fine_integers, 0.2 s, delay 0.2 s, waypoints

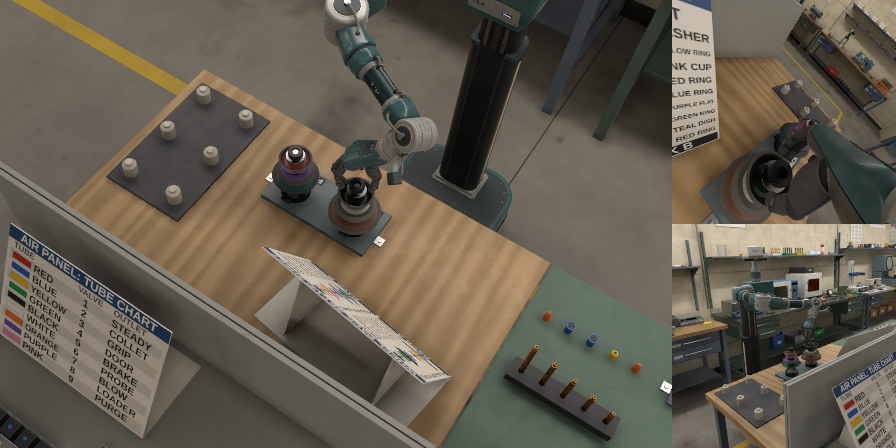R 615 -26 1034, 2 1 -100, 33 -94 0, 51, tips 15 14 124, 24 80 126, 7 80 126, -10 41 64, -22 40 58. Base. Camera 1510 444 2506, -45 -26 -85, -55 83 4
61501,-2647,103414,-30953,-5274,-341,5104,1488,1377,12449,2405,7955,12553,672,8007,12560,-980,4103,6441,-2176,3985,5789,0,0,0

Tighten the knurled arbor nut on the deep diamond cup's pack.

63426,-4205,103529,-30698,-7123,-64,4178,1413,1447,12448,2408,7936,12552,674,7999,12565,-980,3997,6591,-2175,3985,5889,2,10,3
